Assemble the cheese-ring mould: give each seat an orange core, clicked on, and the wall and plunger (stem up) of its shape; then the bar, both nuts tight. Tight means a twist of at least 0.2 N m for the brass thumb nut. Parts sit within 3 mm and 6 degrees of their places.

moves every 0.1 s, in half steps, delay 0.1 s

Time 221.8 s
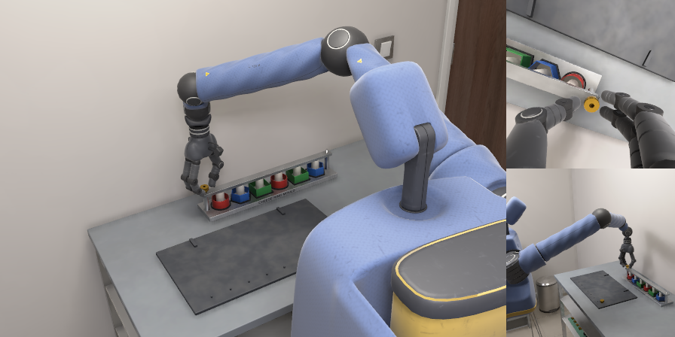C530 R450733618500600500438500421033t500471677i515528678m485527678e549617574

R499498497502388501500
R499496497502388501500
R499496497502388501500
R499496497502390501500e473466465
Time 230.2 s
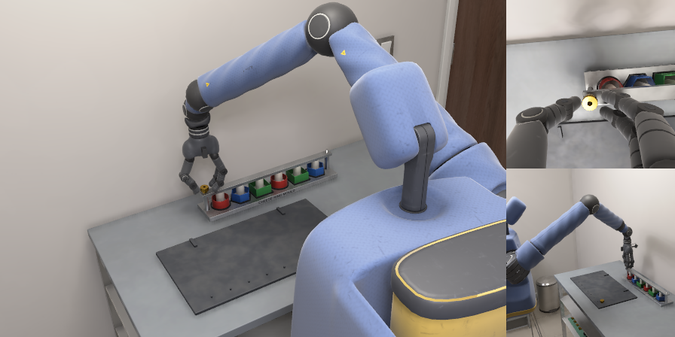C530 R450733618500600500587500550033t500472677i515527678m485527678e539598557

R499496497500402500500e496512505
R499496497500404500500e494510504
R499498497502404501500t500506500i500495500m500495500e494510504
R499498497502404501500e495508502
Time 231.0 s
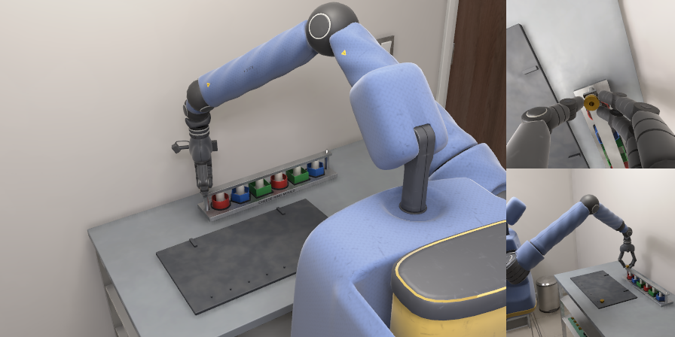C530 R450734618499600500492500600020t500478677i515521678m485520678e539598557

Ri500501500m500494500
Ri500501500m500494500
Ri500499500m500499500
R499498497501514498500t500505498i500496499m500497498
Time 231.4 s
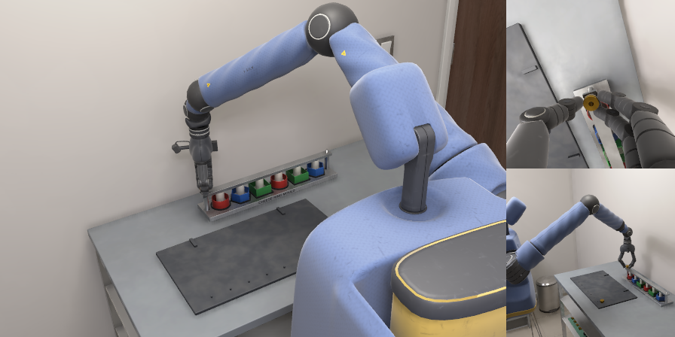C530 R450734618499600500493500600020t500476677i515521678m485516679e539598557

R499498497500556500500t500506498i500495499
R499498497500594500500
R501498498500610500500t500506498m500495498
R501498498500610500500t500507498i500497499e519550544
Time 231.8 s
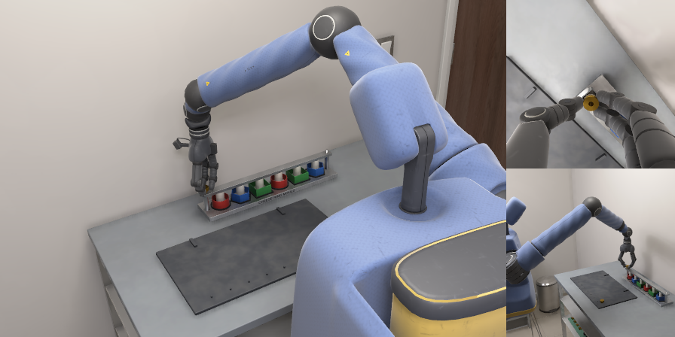C530 R449734618499600500549500587017t500477676i515518678m485516678e542603562

R500498500498612499500t500508498i500496499m500495498e522566552
R502498501498612499500t500509497i500495498m500494498
R502498501498612499500t500510497i500495498m500494498
R503498499499608497500
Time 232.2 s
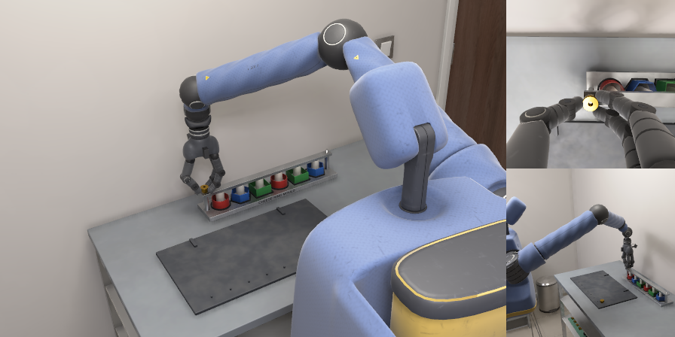C530 R449734618499600500597501523016t500477677i515517677m485514677e548613572

R503498499499598497500
R503498499501590498500
R504498500500592500500e497532514
R504498500500600500500
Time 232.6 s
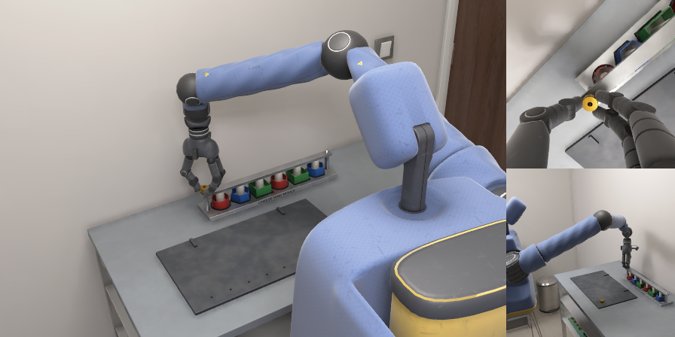C530 R449734618499600500589501454016t500476677i515517677m485514677e550620576

R504498500498606499500
R504498500498606499500
R504498500499606497500
R504498500499604497500e494536509
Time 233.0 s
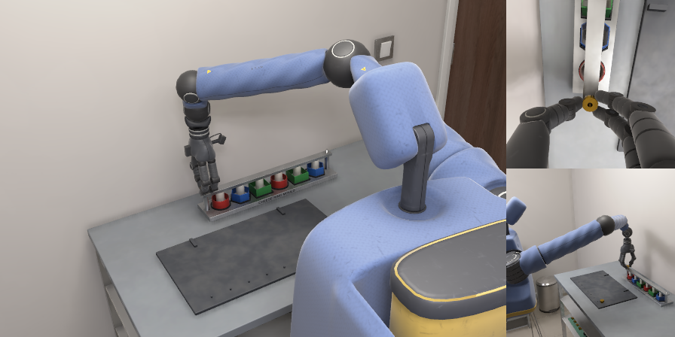C530 R449734618499600500530500405016t500477677i515516677m485515678e552628580

R505500498498602499500
R505498498498602499500
R505500498499600497500
R505500498499600497500t500510496i500498500m500491497e492528503
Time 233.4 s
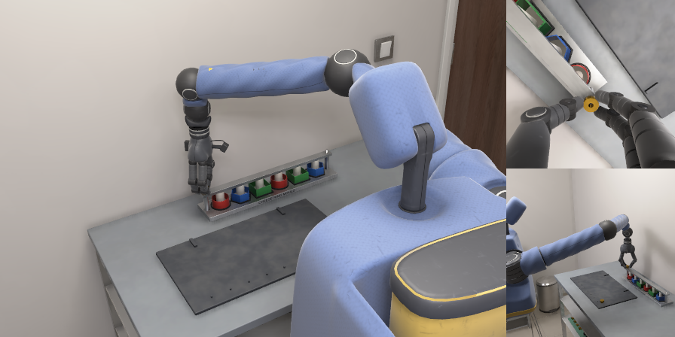C530 R449734618499600500456499410016t500478676i515517677m485517678e552635582

R504500495501598498500
R504498495501596498500e493520501
R503500497498596499500t500508497i500495498m500490496e492510499
R501500496498598499500e493504497
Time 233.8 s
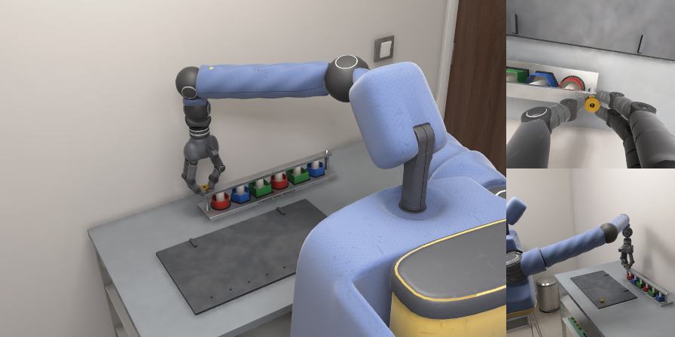C530 R449734618499600500408499462016t500480676i515518678m485518679e553638583

R501498496500598500500e492504499
R501498496501598498500e493506497
R501498498498596499500t500507498m500488496e493506497
R501498498498596499500e491504496
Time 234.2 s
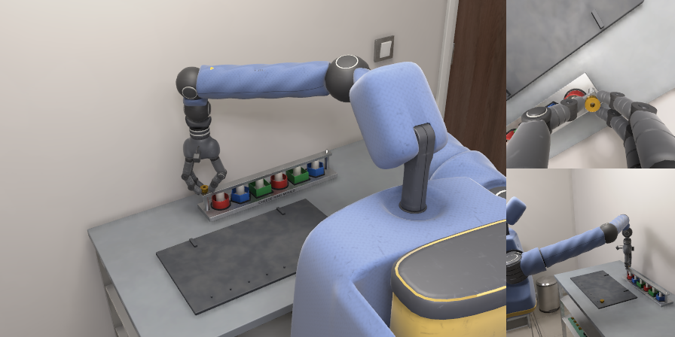C530 R449734618499600500406499533016t500480676i515519678m485518678e553638583

R503498499500596500500e492504499
R503498499501596498500e493504497
R502498501500574500500t500504498i500497499m500494498e493500497
Rt500501500i500499500m500501500
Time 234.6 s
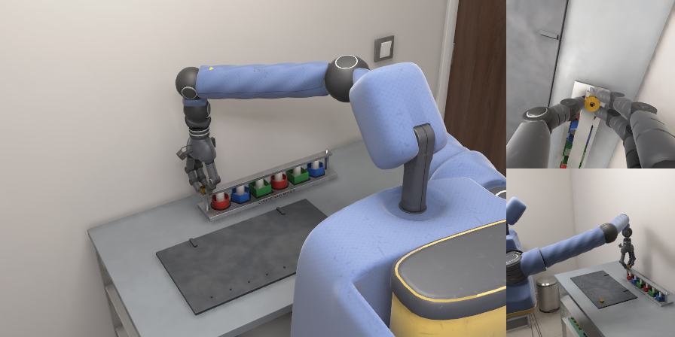C530 R449734618499600500445500584016t500479676i515519678m485517678e553637583

R503496499500504500500t500499500i500502500m500502500e491490494
R503494499t500498500i500503500m500504500
R501494498500476500500t500497500i500503500m500505500
R499496497500436500500t500494500i500505500m500508500
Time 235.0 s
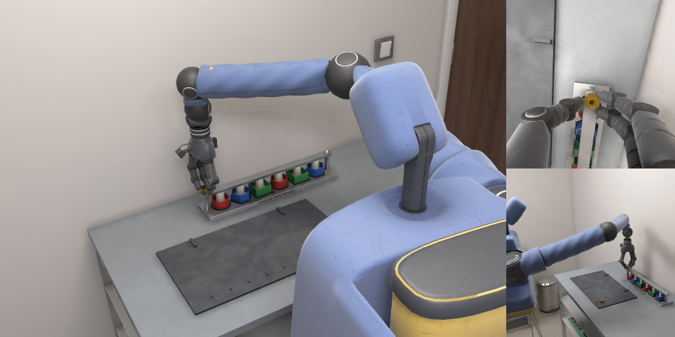C530 R450733618499600500442500582023t500477676i515523678m485520678e553635582

R497496497503408499500t500495500i500505500
R495496496502398501500e486472486
R497496497502398501500i500501500
R499496497502398501500
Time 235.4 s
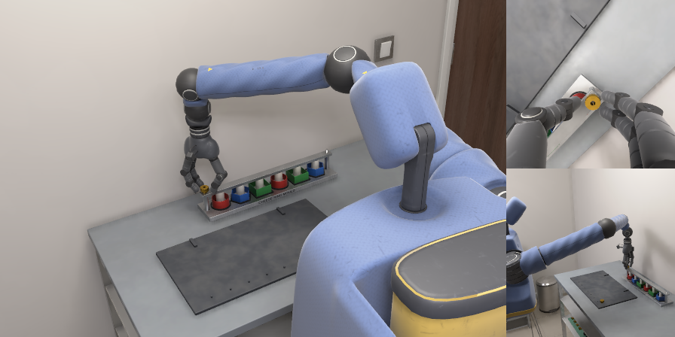C530 R450733618500600500403500524033t500472677i515527678m485527678e552629580

R497498497502398501500e484474485
R497498497500396500500
R499496497502396501500
R499496497502394501500e486470481
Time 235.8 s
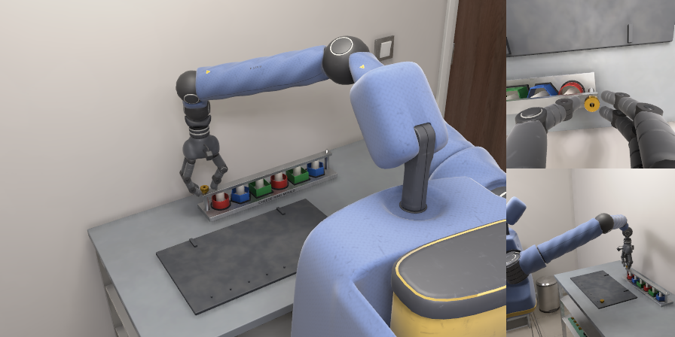C530 R449733618500600500409500458033t500472676i515527678m485527678e550624577

R499496497502394501500
R500496496502392501500
R499498497502392501500e478466474
R499498497503390499500
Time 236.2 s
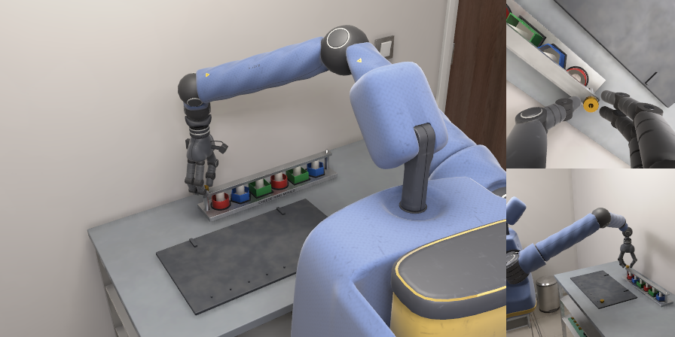C530 R450733618499600500477500403033t500472676i515527678m485527678e548613572

R499496497503388499500
R499496497502388501500
R499496497502390501500
R499498497502390501500e475470466
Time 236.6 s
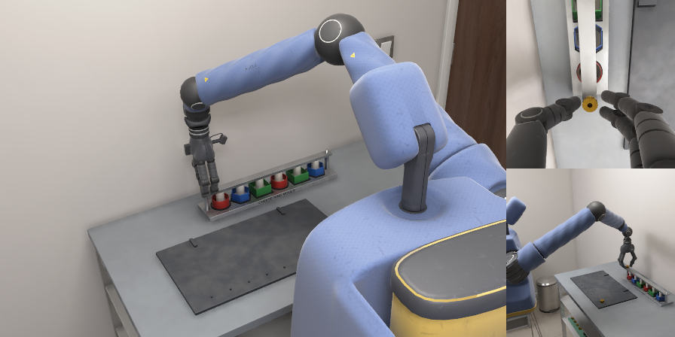C530 R450733618500600500556500417033t500472676i515527678m485527678e544605565

R499496497502388501500
R500496496500392500500
R499496497500400500500
R499498497502404501500e487498490
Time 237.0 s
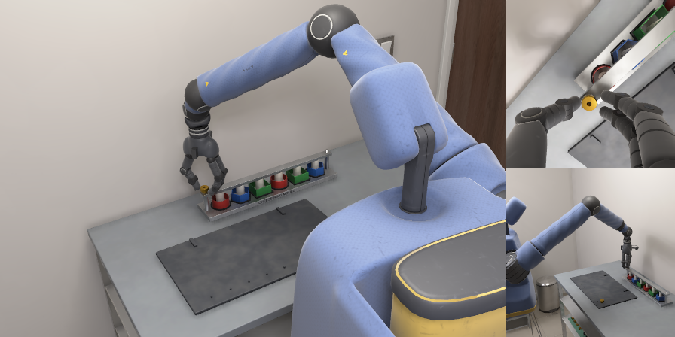C530 R450733618500600500599500483033t500472676i515527678m485527678e538598557

R499498497502404501500e498506504
R501498498500404500500e500510506
R501498498500404500500e498510506
R499498497502404501500e498508504
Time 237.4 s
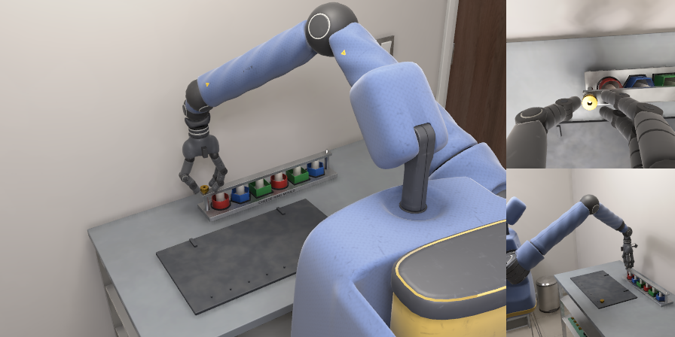C530 R450733618500600500590500544033t500472676i515527678m485527678e538598557

R499498497502404501500e497508503
R499498497500402500500e497510503
R499498497500402500500t500505500i500494500m500495500e496512505
R499498497502404501500e496510505
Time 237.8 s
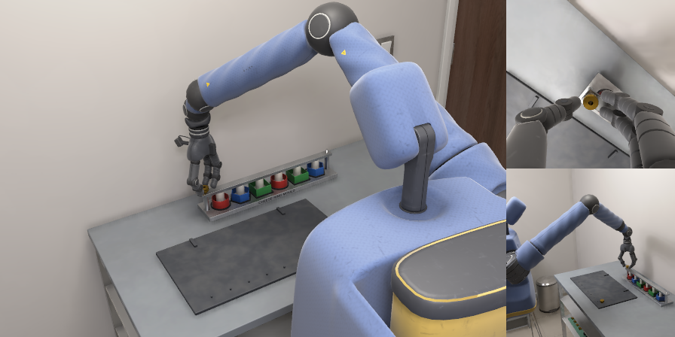C530 R450733618500600500529500596031t500473676i515526678m485526678e539598557

R501498498502416501500t500505500m500495500e496510505
R501498498500450500500t500505500i500494500m500495500
R499502497t500500501i500494500m500495500
Rt500499500i500494500m500495500
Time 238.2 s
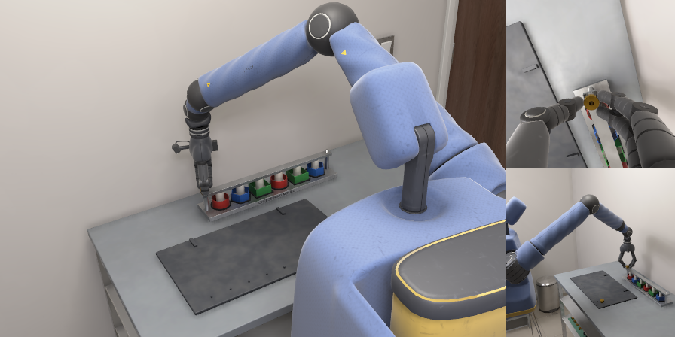C530 R450734618499600500489500599020t500477677i515520679m485520678e538598557

Ri500500499m500495500
Rm500495500
Rm500495500
R502496496500514500500t500504499i500495499m500498499
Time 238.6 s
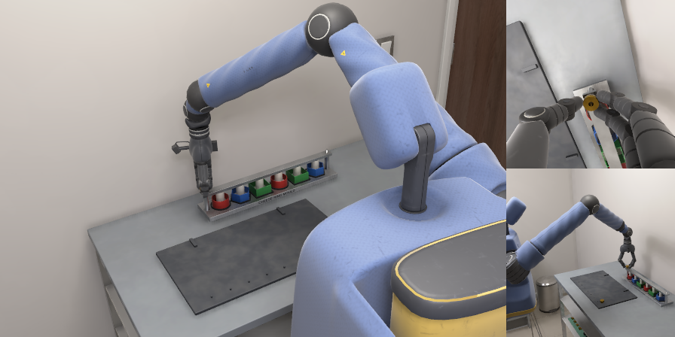C530 R450734618499600500490500599020t500475677i515520678m485516679e538598557

R499496497500552500500t500507498i500493499m500496498
R499498497500586500500t500505498i500494499m500497498
R501498498500602500500t500505498m500496498
R501498498498606499500t500506498i500495498m500495498e519552544
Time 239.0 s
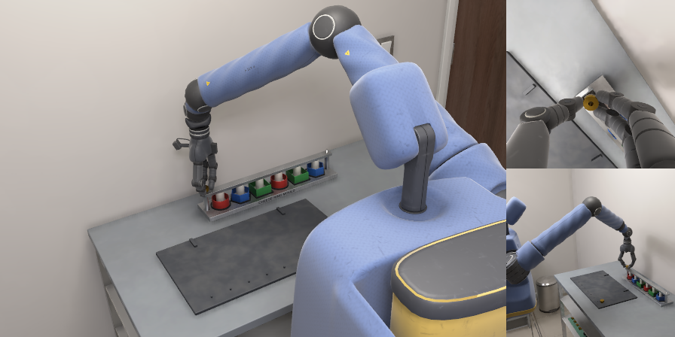C530 R450734618499600500543500590017t500477676i515517678m485515678e542602562

R501498498498606499500t500507498i500495498
R501498498498604499500t500509497i500494498m500495498
R501498498499604497500t500510497
R501498498499604497500t500511496i500494498m500495498
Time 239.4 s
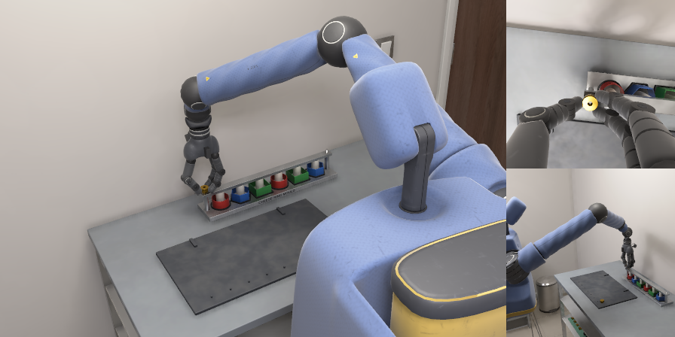C530 R449734618499600500590501543017t500476677i515516678m485514678e546609569

R501498498501606498500
R502498501500604500500
R503498499498604499500
R504498500498606499500
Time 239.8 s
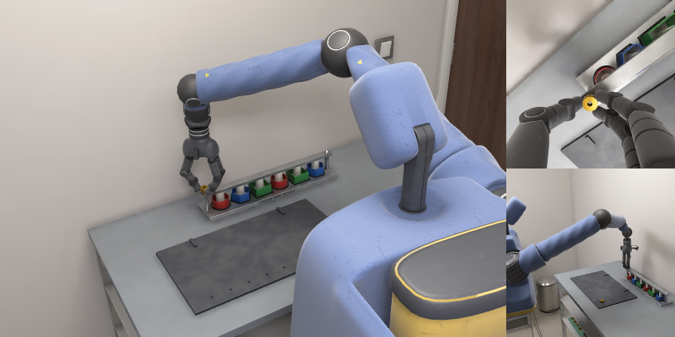C530 R449734617499600500591501458016t500476676i515516677m485514677e550620576

R504498502499606497500
R504498500499604497500
R504498500500604500500
R506498500500604500500
